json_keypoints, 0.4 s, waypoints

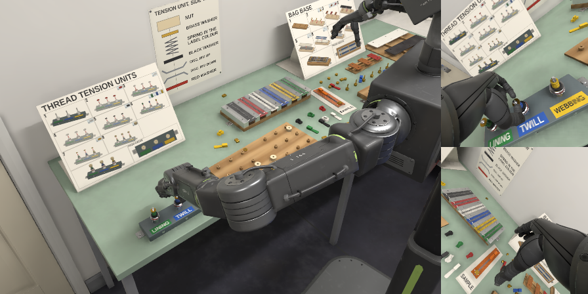R 442 -358 291, 0 0 -100, 100 0 0, 81, tips 13 -10 103, 18 89 104, 3 90 105, -11 90 102, -24 88 86. L 504 423 66, -1 -13 -99, -100 9 0, 8, tips 14 -24 91, 15 -51 91, 5 -38 55, -8 -35 49, -18 -34 45. Base. Camera -157 873 933, 54 -53 -65, -72 -69 -4
{"right": {"points": [441.9, -358.2, 411.1, 391.3, -358.0, 291.2, 491.9, -357.9, 291.0], "thumb": [12.5, -10.4, 103.3], "index": [17.7, 89.0, 104.3], "middle": [3.3, 89.6, 105.3], "ring": [-10.5, 89.9, 102.2], "little": [-23.7, 87.8, 85.8]}, "left": {"points": [505.7, 438.0, 185.5, 490.6, 423.9, 66.5, 518.3, 421.5, 66.5], "thumb": [14.4, -23.7, 90.6], "index": [15.3, -50.6, 90.9], "middle": [5.3, -37.5, 54.6], "ring": [-8.0, -35.5, 49.2], "little": [-18.0, -33.9, 44.9]}, "base": [0.0, 0.0, 0.000]}

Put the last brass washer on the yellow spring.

{"right": {"points": [441.8, -358.3, 411.1, 391.2, -358.0, 291.3, 491.8, -358.0, 291.0]}, "left": {"points": [505.3, 438.6, 189.3, 488.1, 424.8, 70.3, 519.9, 422.0, 70.3], "thumb": [14.4, -21.9, 90.7], "index": [14.7, -56.2, 91.8], "middle": [5.3, -36.5, 61.5], "ring": [-8.0, -33.9, 54.6], "little": [-18.0, -33.9, 47.5]}, "base": [0.1, 0.0, 0.000]}
